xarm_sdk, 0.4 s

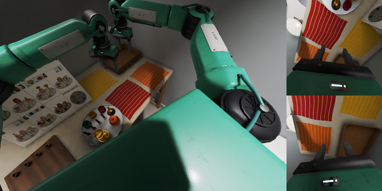R 696 -256 992, 0 0 -100, 76 65 0, 59. L 567 -108 994, 0 0 -100, 76 65 0, 60. Base. Head -32 57. Camera 116 -39 1360, 46 -28 -84, -53 -85 0
right.set_servo_cartesian([696.1, -256.3, 992.4, -179.9, -0.2, 130.5])
right.set_gripper_position(456)
left.set_servo_cartesian([566.9, -107.9, 994.0, -179.9, 0.0, 130.8])
left.set_gripper_position(462)
base.move(0.0, 0.0, 0.0)
head.move(-31.8, 57.1)

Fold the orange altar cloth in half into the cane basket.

right.set_servo_cartesian([695.9, -255.6, 992.7, -179.9, -0.1, 130.5])
left.set_servo_cartesian([566.8, -107.3, 994.1, -179.9, 0.0, 130.8])
base.move(34.1, -10.1, -12.3)
